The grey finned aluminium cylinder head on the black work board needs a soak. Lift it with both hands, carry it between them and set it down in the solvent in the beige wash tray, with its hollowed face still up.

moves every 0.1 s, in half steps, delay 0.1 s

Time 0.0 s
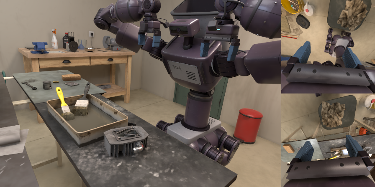C518 R512516490501600501565500424094e446486544 L571517420499600500435499576094e644501383

hold
R500502488500502498500 L493504495
R496504471503508496500 L480508485498502502500
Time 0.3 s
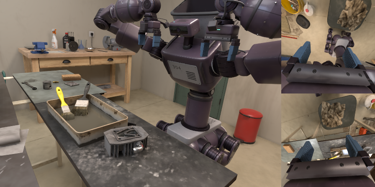C518 R512516490501600501565500424094e446486544 L571517420499600500435499576094e644501383

R492506446505514495500 L464516472495504505500
R489508424507518491500 L449522462495506507500
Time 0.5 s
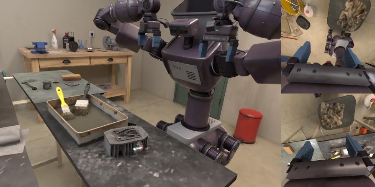C518 R511517486502600502562500421094e446486542 L568518418498600499436500577094e642502382

R489510407508524489500e509512437 L440528455495506509500
R487512395508528487500e512512435 L431532447493506509500
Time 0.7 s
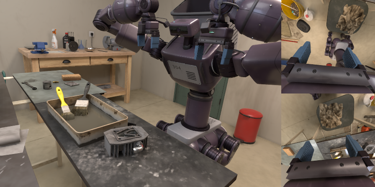C518 R510518477506600504556500417094e446488536 L562521414495600497438499578094e639504380

R486512389506528485500e514516433 L427536445490508511500
R483512384506528485500e516520430 L427538445492508511500
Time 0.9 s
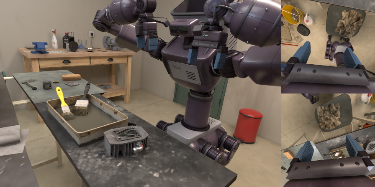C518 R509519466511599507547500412094e447489530 L555524409492600495439500580094e634507378

R483514384506530485500e520520430 L427540445492508511500
R485514385504530484500 L429542447492508511500
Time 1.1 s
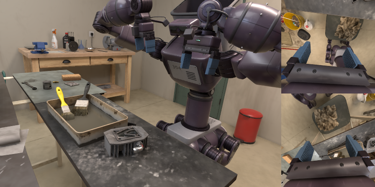C518 R507520454518598508538500408094e449491522 L547528403488599493442499581094e630511375

R484516387505530482500 L429544449492508513500
R484518387503530482500 L431548449492506511500
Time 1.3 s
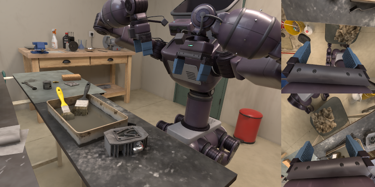C518 R505522442524597507528500404094e451493515 L540533398484598490444499583094e625514374

R487520385503532482500 L431550447492506511500
R487522385501532482500 L431554449492508513500
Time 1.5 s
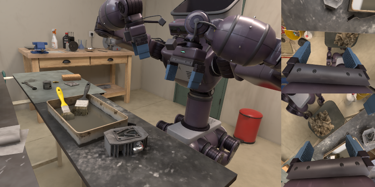C518 R503524431531595506517501402094e454496508 L533538392481597488446499584094e622518373

R489526385501534482500 L434554452492508513500e475532494
R489530385499534482500 L436558454492508513500e474530496
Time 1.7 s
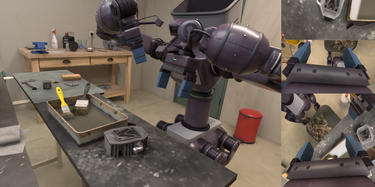C518 R502526419537593503506501400094e458499500 L526543387476596486448499586094e618522372

R490536389497534479500 L438560454492508513500
R491542394497536479500 L440564457492508513500
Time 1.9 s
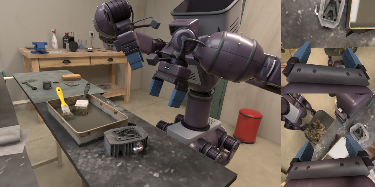C518 R500529407544590498494501400094e463503493 L519550382472595485451500587094e615526371

R496544404497534481500 L447562462492508511500
R498540421494528485500 L454556469494506511500
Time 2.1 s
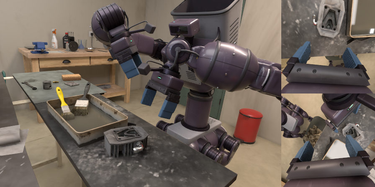C518 R500534396549587491481501402094e468507487 L513556378468593483453500588094e612530371

R501532441494522489500 L467544477497504510500
R500524462495516491500 L476530484497504506500
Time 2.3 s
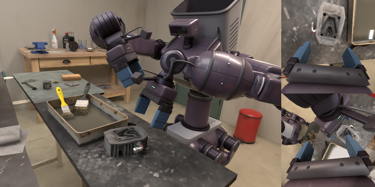C518 R499538389552584485472500404094e472511482 L508562375464592482455500589094e610534371

R501514478497510495500 L487518492
L495508495
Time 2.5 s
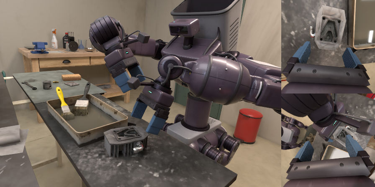C518 R499540385554582482468500405094e474513480 L506565373463591482456500590094e609536371

R500500498500502500500 L500502500500500502500
hold
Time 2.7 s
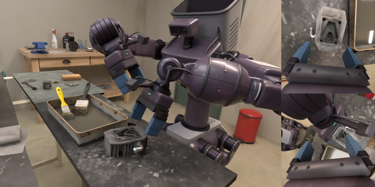C518 R500540385554582481467500406094e475514480 L506565373463591482456500590094e609537371

hold
L495502495
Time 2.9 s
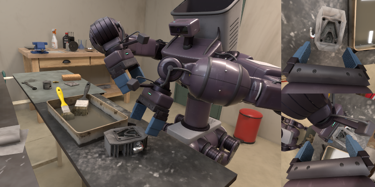C518 R500540385554582481466500406094e475514480 L506565373462591482456500590094e609537371

L485508490500500502500
L479516489
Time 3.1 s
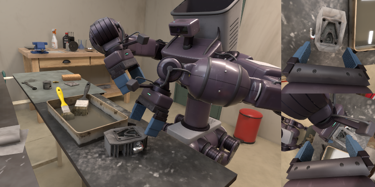C518 R500540385554582481466500406094e475514480 L505566373462591482456500590094e609537371

L479528489
L485528492
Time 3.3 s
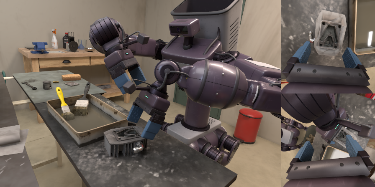C518 R500540385554582481466500406094e475514480 L503568371461590482456499590094e607538371

L491520495
L496508497
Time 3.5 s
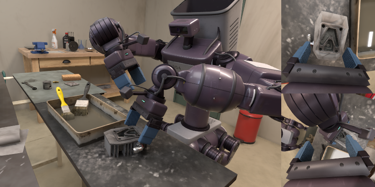C518 R500541385554582481466500406094e475514480 L501571371461590482456499590094e606540372

hold
hold
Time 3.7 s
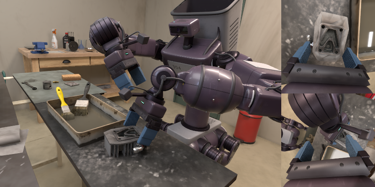C518 R500540385554582481466500406094e475514480 L501571370461590482456499590094e605541372

L500502500500498500460
L500500500500498500460
L500500500500500500460
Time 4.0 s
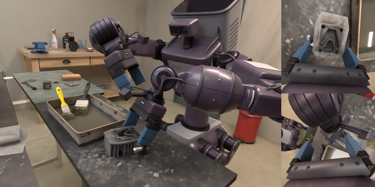C518 R500540385554582481466500406094e475514480 L501571370461590482456499590094e605541372

hold
hold
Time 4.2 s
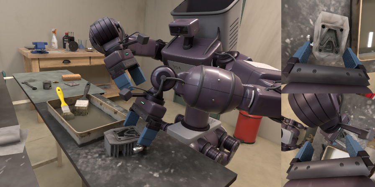C518 R500540385554582481466500406094e475514480 L501571370461590481456499590094e605541372

L500500502500500500460
L500500500500500500490
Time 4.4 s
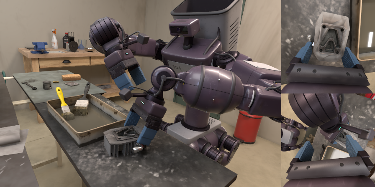C518 R500540385554582481466500406094e475514480 L501571370461590481456499590082e605541372

L500500500500500500490
L500500500500500500490
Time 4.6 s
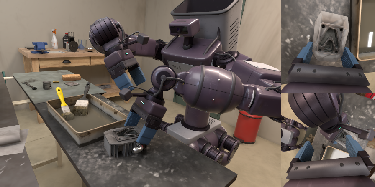C518 R500540385554582481466500406094e475514480 L501571370461590481456499590082e605541372

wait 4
L508502501500506500500
R500502500 L516502502500512500500
R502504498 L526504504500520500500
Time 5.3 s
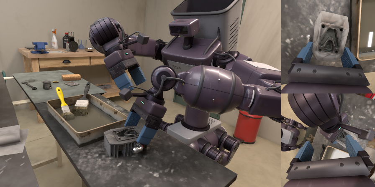C518 R500540385554582481466500406094e475514480 L502571370461590482457499590082e606540372

R504508499 L532506505500528500500
R507514497 L538506502500532500500
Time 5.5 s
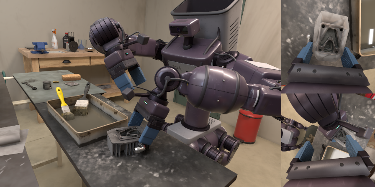C518 R500541385554582481466500406094e475514480 L504571371460590485463500593082e609540372

R508518497 L544506502500534500500
R511524496 L544506502500536500500e552476504
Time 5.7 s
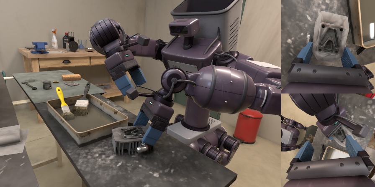C518 R500542385554582481466500406094e475515479 L508571371458590489474500597082e614538372

R513530494 L544506504500536500500
R517536492 L542506504502536500500
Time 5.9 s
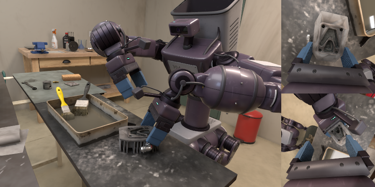C518 R501544384554582481466500406094e475516479 L512571372457590495487500599082e619536372

R519542493 L542506504502538498500
R519548493 L542506504500538498500
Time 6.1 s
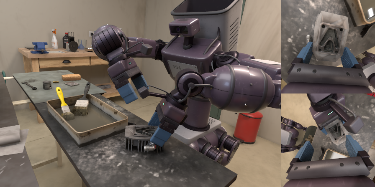C518 R503548384554582481466500406094e475518479 L516571372456590500500500600082e624534373

R522550491 L542506504502536498500
R522546491 L536506503502530498500
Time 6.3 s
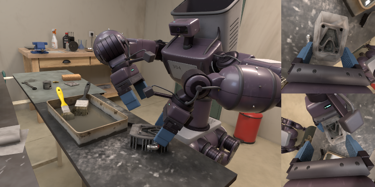C518 R505553383554582481466500406094e476521478 L520571373457590506514500599082e628532373

R519540493e507514495 L528506502502524498500
R511530496 L518506503502516498500
